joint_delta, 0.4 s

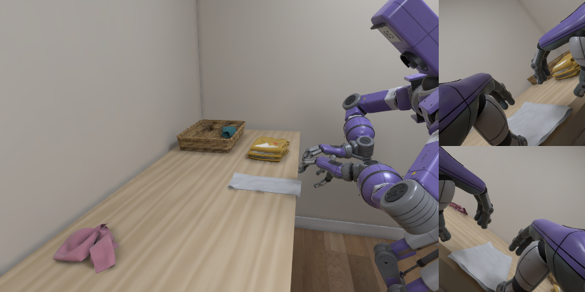R joints 102 47 -125 136 -37 -78 109, 448 -61 877, 63 22 -74, 70 25 67, 58, tips 15 10 125, 21 83 125, 4 83 125, -13 84 122. L joints 69 52 -87 136 143 64 -92, 448 51 878, 63 -23 -74, -70 26 -67, 58, tips 15 -10 124, 21 -83 125, 4 -83 125, -13 -84 122. Torso joints 395. Base. Camera 396 1111 1333, 35 -89 -30, -93 -36 -3

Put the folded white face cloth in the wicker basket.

R500500500500500500500501t500500500i500500500m500500500r500500500 Lt500500500i500500500m500499500r500500500 B504464535
